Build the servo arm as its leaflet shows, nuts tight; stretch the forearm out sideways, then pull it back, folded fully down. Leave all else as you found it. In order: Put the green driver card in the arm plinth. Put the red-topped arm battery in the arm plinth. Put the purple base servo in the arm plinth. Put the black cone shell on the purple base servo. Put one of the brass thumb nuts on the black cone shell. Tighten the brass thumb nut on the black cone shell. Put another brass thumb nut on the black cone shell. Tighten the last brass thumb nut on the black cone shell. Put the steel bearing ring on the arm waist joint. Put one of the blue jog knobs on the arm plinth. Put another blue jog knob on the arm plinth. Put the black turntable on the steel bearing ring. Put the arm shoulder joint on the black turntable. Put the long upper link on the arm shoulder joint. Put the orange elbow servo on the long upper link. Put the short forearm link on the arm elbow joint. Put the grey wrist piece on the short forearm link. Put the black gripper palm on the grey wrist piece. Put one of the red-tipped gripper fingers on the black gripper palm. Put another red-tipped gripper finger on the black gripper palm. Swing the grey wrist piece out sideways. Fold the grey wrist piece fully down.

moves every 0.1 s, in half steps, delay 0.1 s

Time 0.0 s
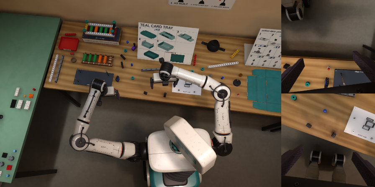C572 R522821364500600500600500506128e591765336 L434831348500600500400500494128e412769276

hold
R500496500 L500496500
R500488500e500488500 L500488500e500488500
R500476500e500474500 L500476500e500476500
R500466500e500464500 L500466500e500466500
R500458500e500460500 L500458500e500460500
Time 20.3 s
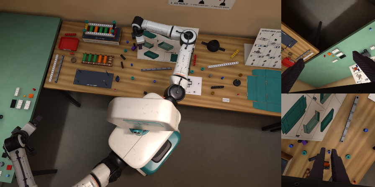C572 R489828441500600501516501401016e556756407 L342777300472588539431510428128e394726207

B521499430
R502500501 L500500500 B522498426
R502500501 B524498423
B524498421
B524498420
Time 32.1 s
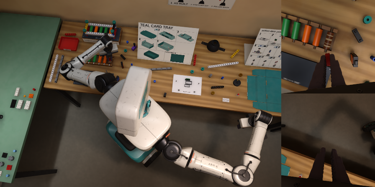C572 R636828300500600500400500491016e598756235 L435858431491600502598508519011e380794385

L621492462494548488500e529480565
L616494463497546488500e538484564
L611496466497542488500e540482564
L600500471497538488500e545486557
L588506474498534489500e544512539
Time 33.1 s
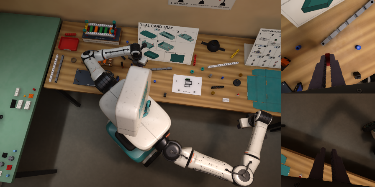C572 R636828300501600500400500491016e598756235 L489859413508600498584492446011e407802407

L620510463505546486500e596552500
L619510462505546486500
L619510462507546487500
L620510463508546486500
L619510462508546486500
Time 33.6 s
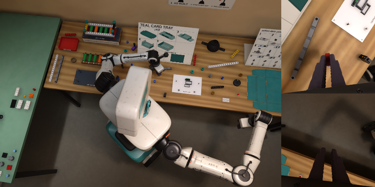C572 R636828300501600500400500491016e598756235 L522862402518598497550488414011e435815408

L617510464508546486500e588510487
L617510464511546485500
L619510462511544485500
L615512464511542485500
L608518467512540487500e574474494
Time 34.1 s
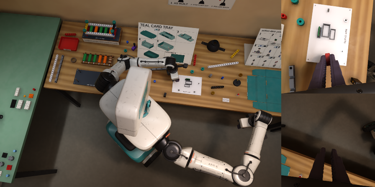C572 R636828300501600500400500491016e598756235 L555865391528596495507493400011e461816404

L583530474508532489500e555462510
L553544484506520492500e534460517
L525546493502510494500e515474513
L507536500e501490506
L498522503e495500504
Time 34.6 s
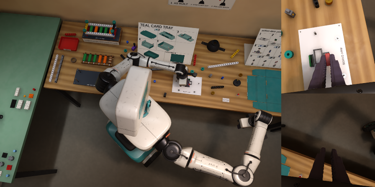C572 R636828300500600500400500491016e598756235 L572875385534594495484500401011e476807405

hold
hold
hold
L502502504500498500500
L507502507
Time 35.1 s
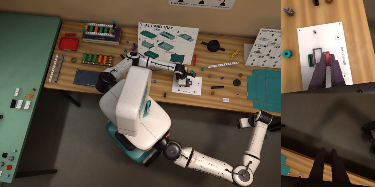C572 R636828300500600500400500491016e598756235 L571876386534594495485500401011e475808405

L506500505500498500500
L502502501
L499506502
L499510502
L500512500e502496501
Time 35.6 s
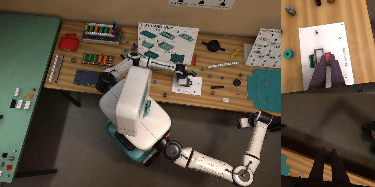C572 R636828300500600500400500491016e598756235 L572877387534594495486500401011e476808405

L500510497e503494502
L500508500
L500506500
L500504500
hold
hold
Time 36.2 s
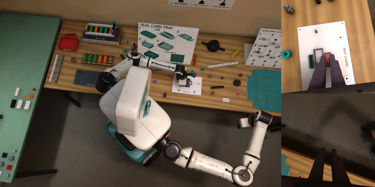C572 R636828300500600500400500491016e598756235 L572879386534594495486500401011e476807405

L500502500
L500500500500500500511
hold
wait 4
L502498501
L500486500
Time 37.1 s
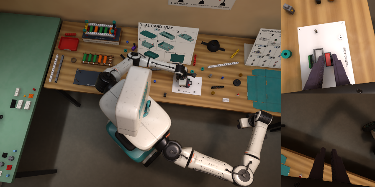C572 R636828300500600500400500491016e598756235 L572879387534594495486500401022e476807405

L497470500500496500500
L482456502494482501500
L464452501486466502500
L436464503478444504500
L414476502469424505500
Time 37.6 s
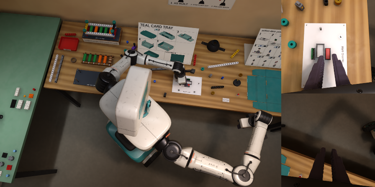C572 R636828300500600500400500491016e598756235 L564869387534594495513490401022e468806410

L403486504465414507500
L399490506464410509500
L398490505463408510500
L399490503463408510500
L399490503463408510500
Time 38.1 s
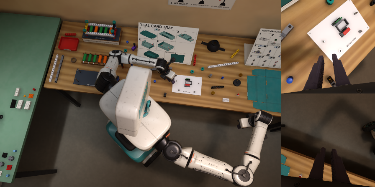C572 R636828300500600500400500491016e598756235 L537864389533594492582467453022e442811412

L396490504465408511500
L396490504465408511500
L399490503465408511500
L398490505465410514500
L398490505465410514500e398446483
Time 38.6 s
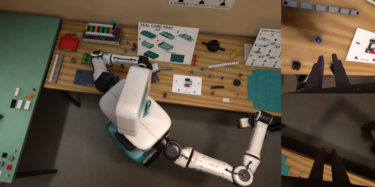C572 R636828300500600500400500491016e598756235 L511861390532594489590473536022e418807409

L403490509465408514500
L409490516467408515500
L426488538467408515500
L442488559467410515500
L460488580467410515500
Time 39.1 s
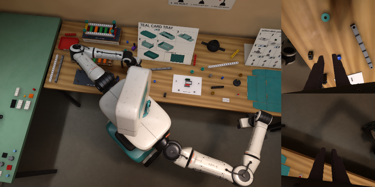C572 R636828300500600500400500491016e598756235 L486858399530594486519509598022e393777408

L470488592468408517500
L473488596468408517500
L474486597469410515500
L474486597470410518500
L473488596470410518500
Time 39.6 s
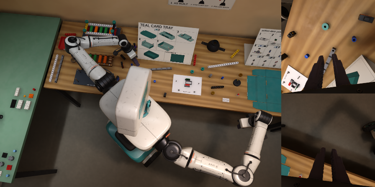C572 R636828300500600500400500491016e598756235 L479854423529594483443531576022e393766410

L473490596470410518500
L473488596470408521500
L474490594470408521500
L475490596472410522500
L474490597471410523500
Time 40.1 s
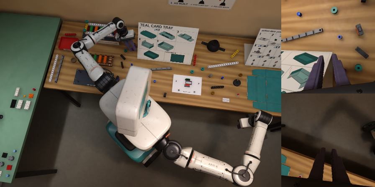C572 R636828300500600500400500491016e598756235 L471850453528594480405525483022e401785412

L474492594472412522500
L479504581478424521500
L482522566483440517534
L490546542491462513500
L494562518497482508500
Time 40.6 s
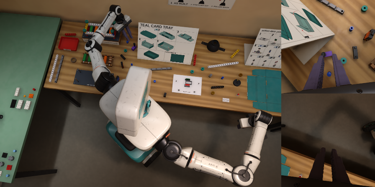C572 R636828300500600500400500491016e598756235 L466854472527593477433501426022e418791419

L497556508
L499538504
L500518503
L500506500
hold
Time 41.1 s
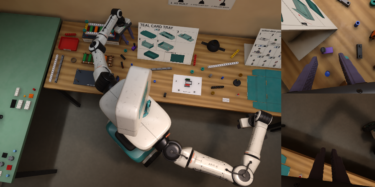C572 R636828300500600500400500491016e598756235 L466863473526594477435500424056e421793419

L500500500
hold
L503504500
L506510499
L511522495
L515534493
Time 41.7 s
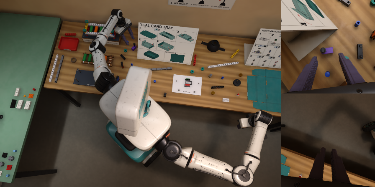C572 R636828300500600500400500491016e598756235 L467865473526594478435500424056e422795418

L517548490
L517556487
L513552489
L511540491
L507526493
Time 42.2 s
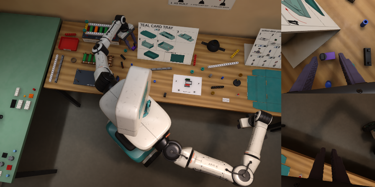C572 R636828300500600500400500491016e598756235 L471877470526594477435500424056e425799417

L504514498502500501472
hold
hold
L500500500
hold
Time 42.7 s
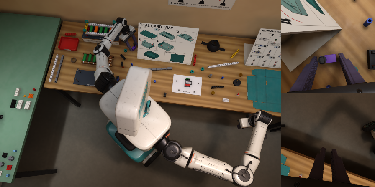C572 R636828300500600500400500491016e598756235 L472880469526594478435500424047e426801417

hold
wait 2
L500486500
L500466500
L498440499
L500420500
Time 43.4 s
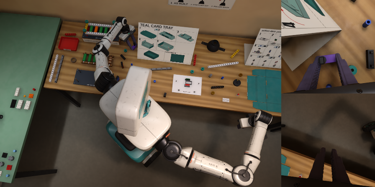C572 R636828300500600500400500491016e598756235 L472877469525594478435500424039e424800417

L500408500498500499500e471464506
L500402500
L498400499
L500402497
L500402500
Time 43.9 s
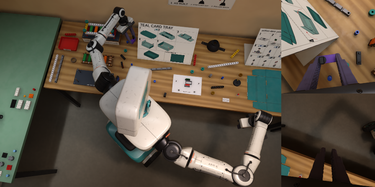C572 R636828300500600500400500491016e598756235 L472852469526594478435501424039e417791419

L500404500
L504410498501504498500
L511420491504512498500e500468510
L531450478512532497500e495472506
L551482463522554494500
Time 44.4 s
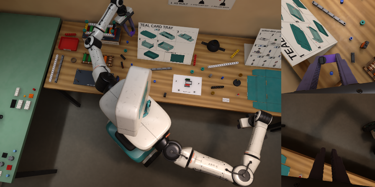C572 R636828300500600500400500491016e598756235 L473826469526594479432502427039e417782421

L569512449527574490500
L579530441533586489500
L583536439534592490500
L586536439532594493500
L586534439531592495500
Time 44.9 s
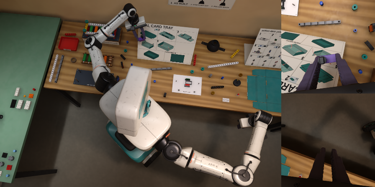C572 R636828300500600500400500491016e598756235 L494830453521597490402521503039e420787421

L585534440531592498500
L583534439532594501500
L584534438529594504500
L586534439530592507500
L585536440529594508500
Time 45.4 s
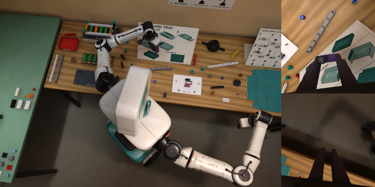C572 R636828300500600500400500491016e598756235 L515839437517599501438510577039e433793422

L583534439527594510500
L584534438526594512500
L586534439525594516500e591498490
L585534440524592518500e598492484
L583532439523592519500
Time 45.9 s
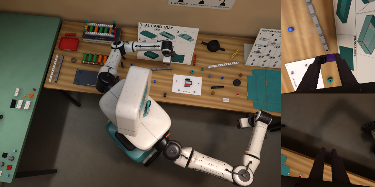C572 R636828300501600500400500491016e598756235 L539849419512598514524483596039e457796420

L583532436521594522500
L584532438521594525500
L583534439520592527500
L581536443520588527500
L576538446517580527500
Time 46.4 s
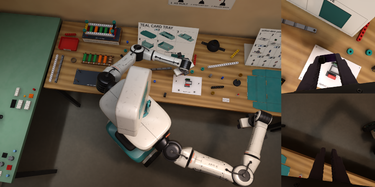C572 R636828300501600500400500491016e598756235 L562859402507596526592484535039e486793408

L558548458512560521500
L536554474506538512500
L514550488502520504500
L502536497
L498520499
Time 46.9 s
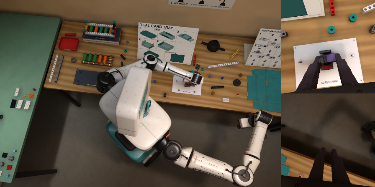C572 R636828300500600500400500491016e598756235 L575871392505594534599500485039e501793392

hold
L500500500
hold
L500500500
L500504500
L501510498
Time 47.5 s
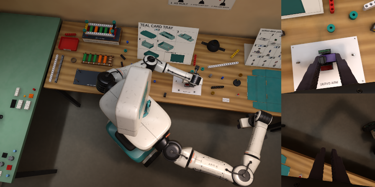C572 R636828300500600500400500491016e598756235 L575874392506594533599499485039e501795391

L501512498
L500512500500498500500
L500514503
L500514503
L500510503
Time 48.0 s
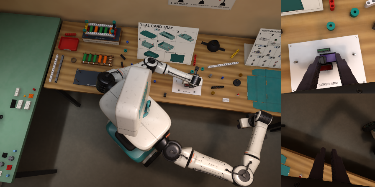C572 R636828300500600500400500491016e598756235 L575877392505594533599499486039e501796390

L500510503502500501500
L498516503
L495520504
L492526504
L492528504
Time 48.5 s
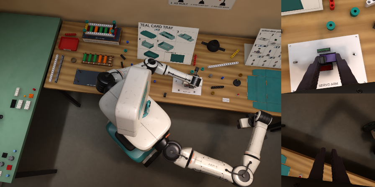C572 R636828300501600500400500491016e598756235 L575878392505594534599500486039e502796389

L492530504
hold
hold
L496514502
L499502502499500502511
L500498500
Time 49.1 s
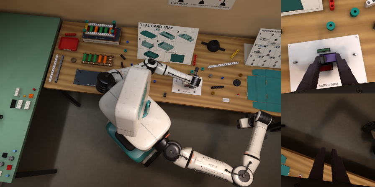C572 R636828299500600500400500491016e598756235 L575878392505594534599500486039e502796389

hold
hold
hold
hold
L500496500
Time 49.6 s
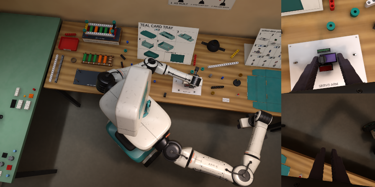C572 R636828300500600500400500491016e598756235 L575878392505594534599500486050e502796389

R498502499 L500482500
L499462502
R498500499 L499432502
R497500498 L498406499
R500500497502500501500 L497390500
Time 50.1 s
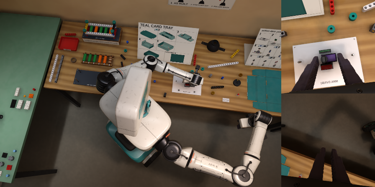C572 R636828300500600500400500491016e598756235 L575869392505594534599500486050e501793392

L497386500
L499388502
L498398499
L498424499
L499452502
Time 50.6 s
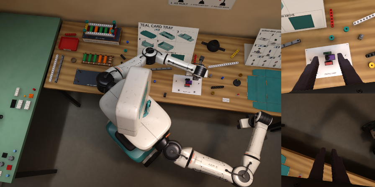C572 R636828299500600500400500491016e598756234 L575838392505594534599500485050e502780398

L499476502
L500494500498500499500
hold
hold
hold
